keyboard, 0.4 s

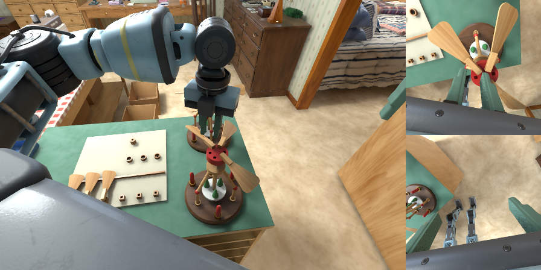R 384 209 240, 0 100 0, 93 0 -38, 110. L 18 330 339, -1 100 -4, 94 0 -34, 24. Base. Camera 616, 0 71 70, 100 0 0

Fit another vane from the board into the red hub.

L> a84 f29 s9 q7
